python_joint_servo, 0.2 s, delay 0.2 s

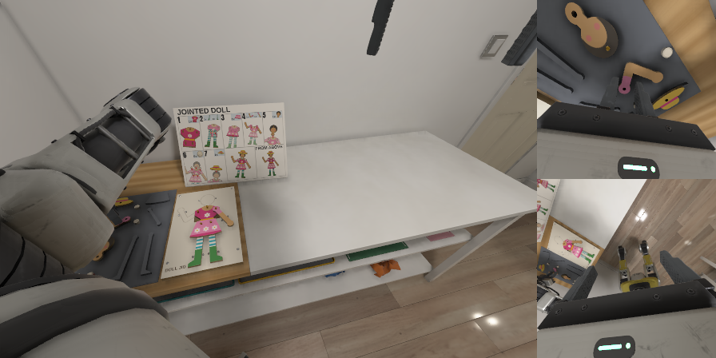R joints 150 -1 -125 62 -24 99 -132, 403 4 1285, 0 0 -100, 0 -100 0, 110. L joints 89 34 119 80 85 61 51, 207 646 825, 0 1 -100, 28 96 1, 28. Torso joints 427. Base. Head 29 41. Camera 114 41 1309, 66 37 -65, 49 -87 0
right.servo_j([2.620, -0.020, -2.178, 1.076, -0.416, 1.720, -2.308])
right.gripper.move(0.110)
left.servo_j([1.559, 0.592, 2.077, 1.396, 1.490, 1.071, 0.890])
left.gripper.move(0.028)
torso.move(0.427)
base.move(0.000, 0.000, 0.000)
head.move(0.509, 0.713)

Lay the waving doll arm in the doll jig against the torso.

left.servo_j([1.521, 0.607, 2.117, 1.364, 1.503, 1.050, 0.896])
